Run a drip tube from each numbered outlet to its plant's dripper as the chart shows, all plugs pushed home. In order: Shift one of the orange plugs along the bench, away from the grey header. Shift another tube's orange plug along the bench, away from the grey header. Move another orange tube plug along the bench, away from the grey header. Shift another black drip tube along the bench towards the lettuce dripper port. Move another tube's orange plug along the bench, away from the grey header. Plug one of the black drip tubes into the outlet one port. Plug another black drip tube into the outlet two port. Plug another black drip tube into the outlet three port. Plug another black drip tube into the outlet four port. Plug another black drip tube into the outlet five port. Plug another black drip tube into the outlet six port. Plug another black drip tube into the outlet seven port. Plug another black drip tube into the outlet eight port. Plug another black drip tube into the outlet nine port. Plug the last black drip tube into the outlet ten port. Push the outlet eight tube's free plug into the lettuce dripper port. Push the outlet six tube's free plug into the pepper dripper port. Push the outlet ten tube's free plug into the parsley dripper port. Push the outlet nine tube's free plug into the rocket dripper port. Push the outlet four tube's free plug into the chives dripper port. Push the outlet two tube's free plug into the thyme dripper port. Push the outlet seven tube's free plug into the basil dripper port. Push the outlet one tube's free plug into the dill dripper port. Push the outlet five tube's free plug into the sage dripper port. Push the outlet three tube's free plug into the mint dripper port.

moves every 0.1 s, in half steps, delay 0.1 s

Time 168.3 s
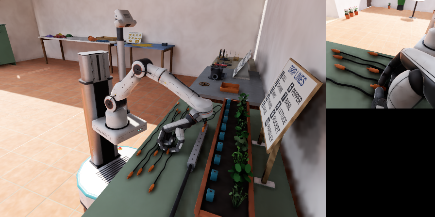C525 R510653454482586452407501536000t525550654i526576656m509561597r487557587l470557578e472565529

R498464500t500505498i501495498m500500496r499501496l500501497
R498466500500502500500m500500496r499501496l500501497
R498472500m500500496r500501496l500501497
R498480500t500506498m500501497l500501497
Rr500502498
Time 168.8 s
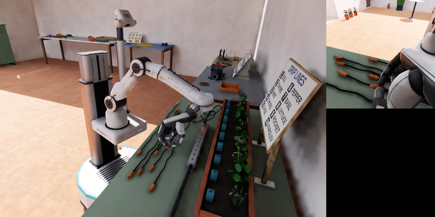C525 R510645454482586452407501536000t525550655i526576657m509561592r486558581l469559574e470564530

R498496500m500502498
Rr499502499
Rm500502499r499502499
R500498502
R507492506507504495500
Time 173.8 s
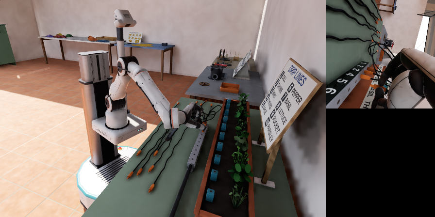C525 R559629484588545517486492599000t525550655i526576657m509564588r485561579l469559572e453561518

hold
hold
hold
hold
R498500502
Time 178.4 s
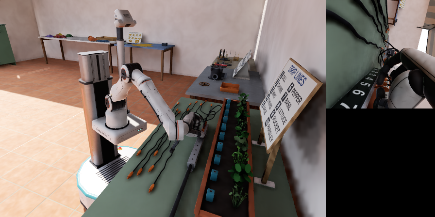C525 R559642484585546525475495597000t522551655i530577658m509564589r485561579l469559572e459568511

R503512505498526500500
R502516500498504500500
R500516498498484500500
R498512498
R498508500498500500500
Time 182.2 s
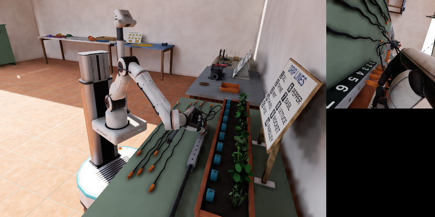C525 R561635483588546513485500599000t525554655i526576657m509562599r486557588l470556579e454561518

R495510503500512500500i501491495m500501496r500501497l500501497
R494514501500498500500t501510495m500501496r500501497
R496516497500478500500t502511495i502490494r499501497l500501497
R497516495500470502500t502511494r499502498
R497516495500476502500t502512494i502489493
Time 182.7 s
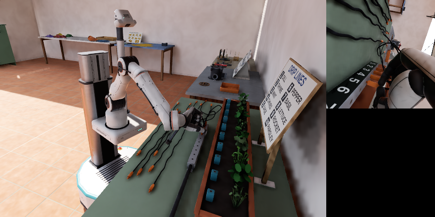C525 R561636483588545515483501599000t523554655i526576657m509563593r486559583l469558575e455562517

R498516498502498502500t503512494i502487493l501500500
R500514502502518500500t504513494i502486492
R501510506500530500500
R499508506498528500500
R497508504498506500500t505514493i503485492m500500498r500500498l500500499
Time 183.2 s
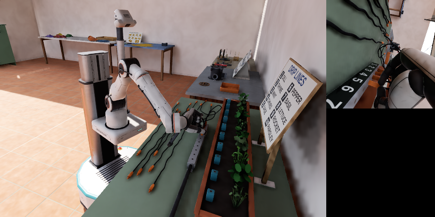C525 R561637483588545513486500599000t521555654i526577657m509563592r485560582l469558574e455562517

R496508499500484500500
R496504499t505515492i503484491m500501498r500501498l500501499
R496502499500500502500
hold
R498500502500502500500
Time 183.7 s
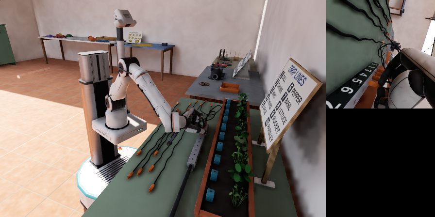C525 R561637483588545514484501599000t522555655i526576658m509564590r486561580l469559573e455562517

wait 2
Rt505514493i503487492
Rt503506496i501496495m500497505r500499502l501497503
Rt503496499i499505498m500498511r500497509l502495506
Rt502493500i498509499m500502511r500497512l501498506
Rt502492501i498509501m500500509l500499504
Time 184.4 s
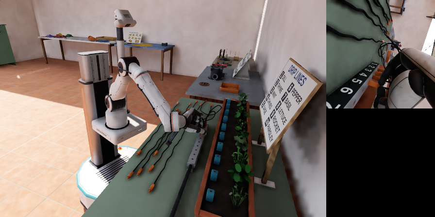C525 R561637483588545513485501599000t522554654i526578656m509561595r486559584l469556576e455561517

Ri499505501r500499504l501499503
Rt500499500i500501500m500499504r500500502l501500502
Rl501500503
R488494500r500500501
R470490496l500500502
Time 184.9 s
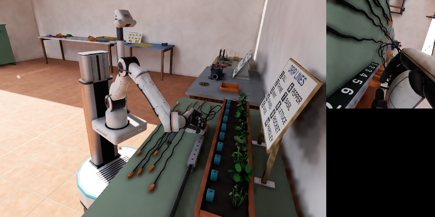C525 R560638483588546513485500599005t524548654i525586657m509562605r486557594l470555582e454561518

R458478493l500500502
R456466495
R458458487497494505500
R461458473491484512500
R463468462484478519500
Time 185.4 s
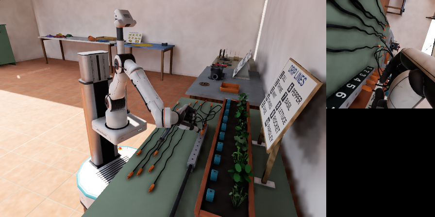C525 R550631481588547513484502599005t524548654i525586657m509562605r486557594l470555585e449558520

R467484454479474524500
R467492450475470523500
R469496451475470523500
R468494448471472523500
R466496448469472520500
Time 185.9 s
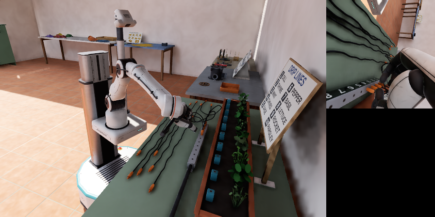C525 R540627469572566522459515590005t524548654i525586657m509562605r486557594l470555585e453564513

R466496448467474520500
R464498446467476520500
R461500443467476522500
R458504438466478524500
R457508434466482528500
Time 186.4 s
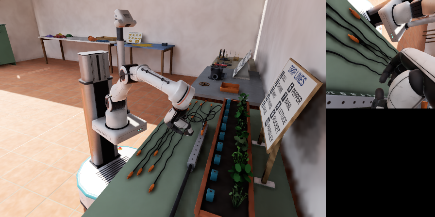C525 R528628452553584513433531568005t524548654i525586657m509562605r486557594l470555585e460571508

R457512434467486530500
R457516434467488532500
R457518434468492536500
R458520436470494539500
R461522441472496537500
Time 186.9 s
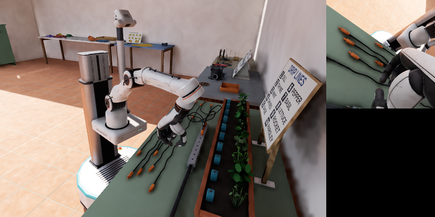C525 R516632435529595494419528552005t524548654i525586657m509562605r486557594l470555585e464576506

R463522443473496539500
R463524443473496539500
R465526444471494539500
R464526446471492539500
R466528448472492535500
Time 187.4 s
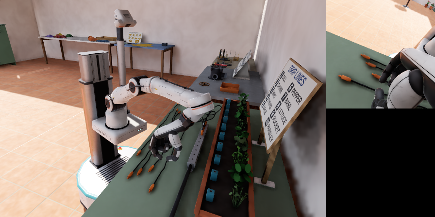C525 R504638417496596472410509543005t524548654i525586657m509562605r486557594l470555585e471584503

R469530453475492532500
R475534462481492525500
R486540479
R494532491495498503500
R498514498
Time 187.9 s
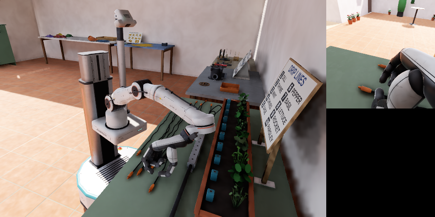C525 R495647405477586455407495537005t524548654i525586657m509562605r486557594l470555585e474589503

hold
hold
hold
R493504486
R485510472500502500500
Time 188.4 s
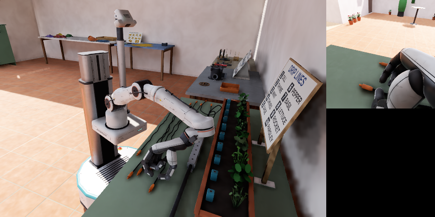C525 R495649405477586454407495537005t524548654i525586657m509562605r486557594l470555585e474589503

R483514466
R486512469
R488512477498500500500
R494514489
R498514498
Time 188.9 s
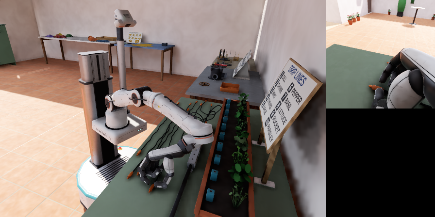C525 R492653397476586454408495539005t524548654i525586657m509562605r486557594l470555585e474598497

R498514500
hold
hold
Rt499501501i500497500
Rt499503501i500495500
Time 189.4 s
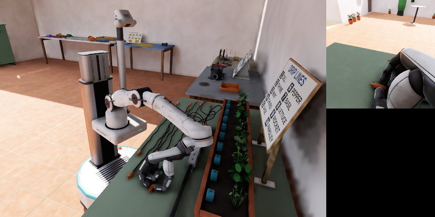C525 R492655396476585454408495538004t525549654i525586657m509562605r486557594l470555585e474597497

hold
Rt499503501i501495500
Rt499503501i501495500
Ri501495500
Rt499500499i500498498
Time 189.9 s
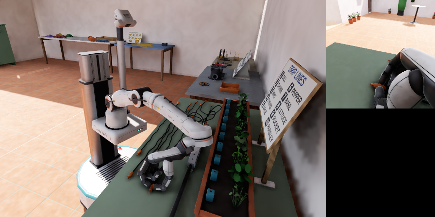C525 R492655396476585454408495538000t525552654i526580657m509562605r486557594l470555585e474597497

R498506502t500504497i501495496m500500496r500500496l501501497
Rt500509495i501491494m500499495l501501496
Rr500500496
R497502504t500510496i501491496m500500495r500500496l501501496
R497496504m500500495r500500496
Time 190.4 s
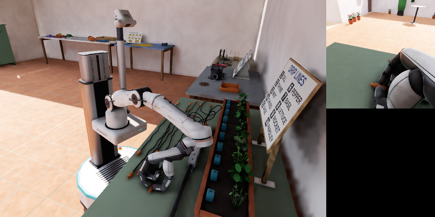C525 R492655396476585454408495538000t526552653i526578656m509562601r486557590l470556581e474598497

R498488502i502491496r500501496l501501497
R498476500t501509496i502492496m500500496r500501496l500501497
R500466502t501506498i501495498m500500496r500501496l500501497
R500464502t500504499i500496499m500500496r500501496l500501497
R500466502m500501496r499501496l500501497
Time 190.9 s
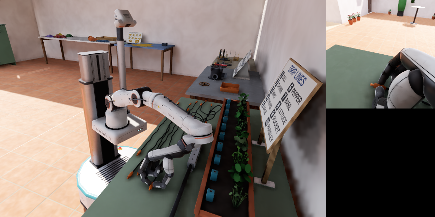C525 R492650396476586454408495538000t525552654i526578656m510562593r486558583l470558575e474597497

R498474502t500505498r499501497
R498480502m500502498r499502498l500501498
R498488502500502500500t501506498i501495498m500501498
Rr500502499
Rt501507497
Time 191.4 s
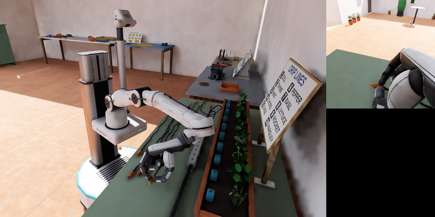C525 R492644396476586454408495538000t525552654i526578657m510564589r485560580l469559572e474597497

Rt501506497
hold
R499496506501500496500
R500490518504502489500
R501482535508502479500
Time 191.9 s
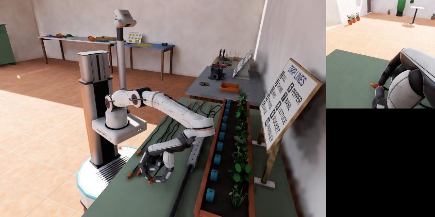C525 R492644397478586455408497539000t525552655i526578657m510564588r486561579l469559572e473595498

R504478548515502468500t501508496i501494497
R504474558518502461500t501509496i501493496
R503472562519502459500t502510495i502491495
R505470566517500457500t502511495
R504470568518498455500t502512494i502489494
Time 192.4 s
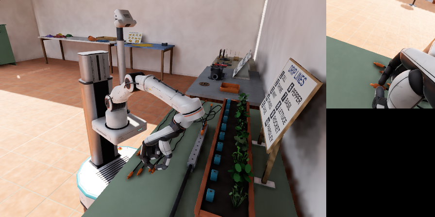C525 R495639412506594467411520542000t525552655i526578657m510564588r486561579l469559572e460571508

R504470568520496455500
R508470569520494455500
R514472570519494457500
R521472576523494458500
R532474580527496461500
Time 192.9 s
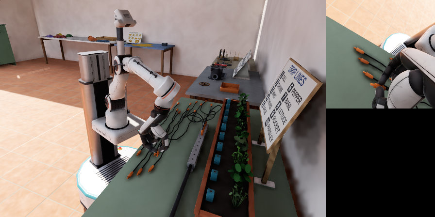C525 R500632429541589481422545543000t525553655i526578657m510564588r486561579l469559572e448558519

R547476579531498468500
R558482575534502474500
R569488570539510481500
R573492562542514486500
R573496550543516491500
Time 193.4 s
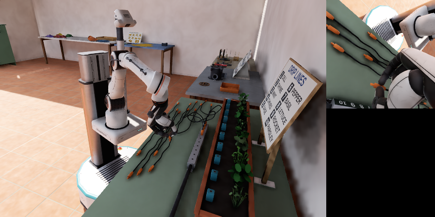C525 R515626451564577502437551559000t525553655i526578657m510564588r486561579l469559572e444555523

R571500541542520492500
R570502537540522492500
R568504537541524490500
R566502536539524488500
R564502536538524485500
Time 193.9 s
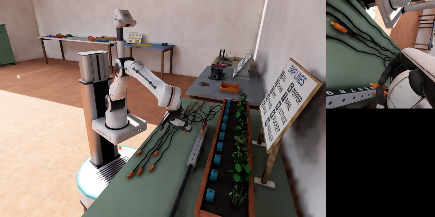C525 R535626463571568516455527585000t525553655i526578657m510564588r486561579l469559572e452562514

R562502535534526483500
R559504533533528480500
R553504531529528479500
R542512525524522483500
R525526517515514489500
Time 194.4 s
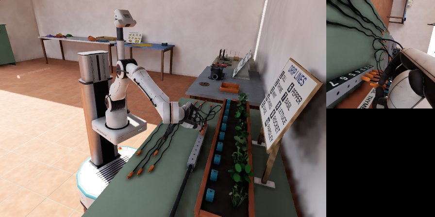C525 R552625473584552517479502598000t525553655i526578657m510564588r486561579l469559572e453563514

R509532506506506493500
R500520502
Rt500511495
Rt500507497i501492496
Rt500505498i501494497
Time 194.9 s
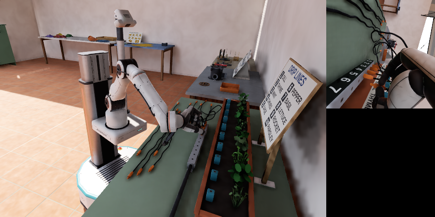C525 R556630474588546515486496599000t525553655i526578657m510564588r486561579l469559572e453563513

hold
hold
hold
hold
hold
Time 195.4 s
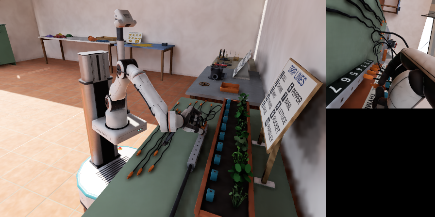C525 R556630474588546515486496599000t525552655i526578657m510564588r486561579l469559572e453563513

hold
hold
hold
hold
hold
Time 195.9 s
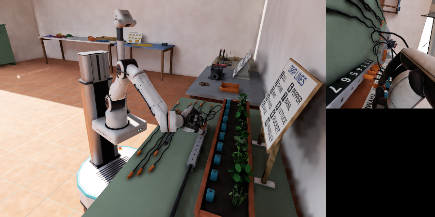C525 R556630474587546515486496599000t525552655i526578657m510564588r486561579l469559572e453563513

hold
hold
hold
hold
hold
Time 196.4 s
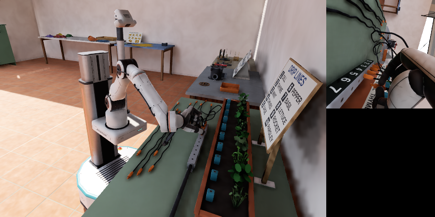C525 R556630474587546515486496599000t525552655i526578657m510564588r486561579l469559572e453563513

hold
hold
hold
R500506502
R500516502498500498500
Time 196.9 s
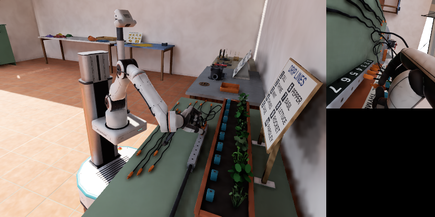C525 R556630474587546515486496599000t525552655i526578657m510564588r486561579l469559572e453563513

R500522502496500497500
R498520502496500497500
R499520504
R500516502498500498500
R500510502
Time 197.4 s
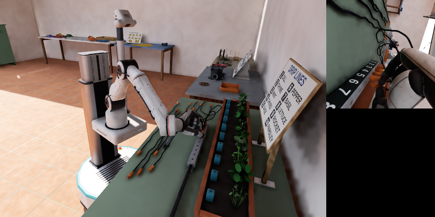C525 R556636475588545514485498599000t525552655i526578657m510564588r486561579l469559572e454564513

hold
hold
hold
R498500500502500502500
R496502499505500503500
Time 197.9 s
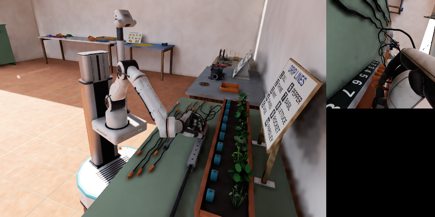C525 R556638475588545514485498599000t525552655i526578657m510564588r486561579l469559572e454565512

R496504499
R498504500
R500504502
R500506502
hold
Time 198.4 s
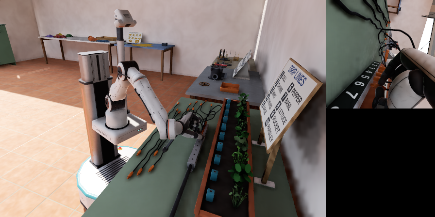C525 R556639475588545515485496599000t524552655i526578657m510564588r486561579l469559572e455566511

Rt501506497i501493497
Rt501508496i502492496
Rt501509496i502491495
Rt501511495i502489494m500500501
R500504502500506500500t502515493i503486492
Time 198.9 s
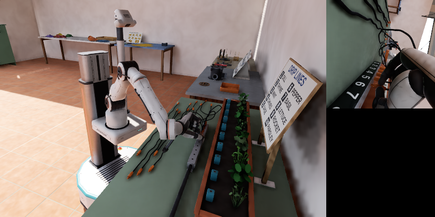C525 R556639475588545515485496599000t524552655i526578657m510564588r486561579l469559572e455566511

R500508502500512500500t502516492i503485491
R498512500500498500500
R497514495500478500500
R497514493500470500500
R499514496500476502500
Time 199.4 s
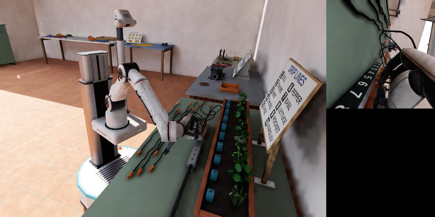C525 R556641474587545520479496598000t522553655i527578658m510564589r486561579l469559572e456568509

R500514498500498502500
R500514502500520500500
R499512504498530500500
R501514504498526500500
R500514502500504500500
